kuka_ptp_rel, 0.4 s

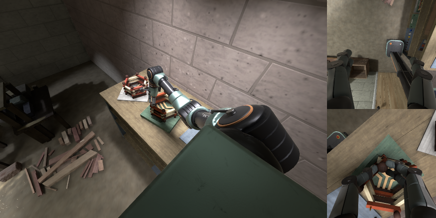R joints 33 25 64 29 -97 22, 581 -418 1040, 7 12 -99, 85 -52 0, 17, tips 0 -17 145, 12 17 146, -12 16 146. L joints 6 146 117 -35 74 -75, 380 352 1441, 0 0 -100, 0 -100 0, 126, tips 0 75 145, 12 -74 147, -12 -74 147. Torso joints 925. Base. Head -45 50. Camera 108 -54 1682, 45 -45 -77, -71 -71 0

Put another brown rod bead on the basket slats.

R: PTP_REL {A1 -0.30, A2 -0.14, A3 -0.30, A4 -0.09, A5 0.58, A6 -0.12}
R: GRIP(1.0)
